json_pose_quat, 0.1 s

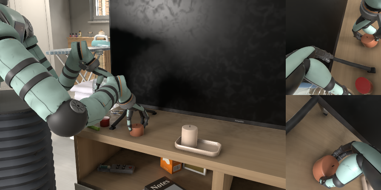R 522 -63 32, 0 0 -100, 92 39 0, 46, tips 13 10 104, 18 69 105, 3 69 105. L 430 68 143, 0 0 -100, -100 0 0, 81, tips 13 10 103, 18 -89 104, 3 -89 105. Camera 284 -906 390, 29 92 -25, 95 -30 0
{"right": {"position": [0.522, -0.063, 0.032], "rotation": [0.002, 0.552, 0.834, 0.000], "gripper": 0.046, "thumb": [0.013, 0.010, 0.104], "index": [0.018, 0.069, 0.105], "middle": [0.003, 0.069, 0.105]}, "left": {"position": [0.430, 0.068, 0.143], "rotation": [0.000, -0.707, 0.707, 0.000], "gripper": 0.081, "thumb": [0.013, 0.010, 0.103], "index": [0.018, -0.089, 0.104], "middle": [0.003, -0.089, 0.105]}}

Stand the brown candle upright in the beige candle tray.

{"right": {"position": [0.523, -0.064, 0.032], "rotation": [0.001, 0.552, 0.834, 0.000], "gripper": 0.031, "thumb": [0.015, 0.040, 0.097], "index": [0.017, 0.052, 0.103], "middle": [0.004, 0.058, 0.103]}, "left": {"position": [0.431, 0.068, 0.143]}}
